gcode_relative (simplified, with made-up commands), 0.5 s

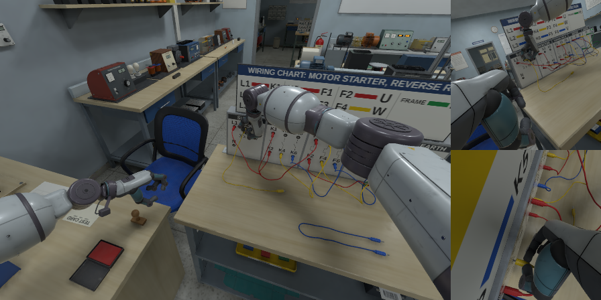R 976 -93 994, 50 53 -69, -28 -65 -70, 0, tips 24 43 133, 28 68 136, 9 56 78. L 649 256 918, 19 -45 -87, -74 52 -43, 13, tips 24 -35 133, 26 -82 136, 9 -55 93. Base. Head 0 38. Camera 161 0 1520, 79 0 -62, 0 -100 0

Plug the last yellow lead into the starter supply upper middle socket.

T1 G91 G1 X9.2 Y-4.6 Z1.3 A-0.8 B-1.7 C-1.7 S0.0
T1 M100 (thumb) 1.9 9.5 -4.6
T1 M100 (index) 1.7 -8.0 -6.5
T2 G91 G1 X0.0 Y0.0 Z0.0 A0.0 B0.0 C0.0 S12.9
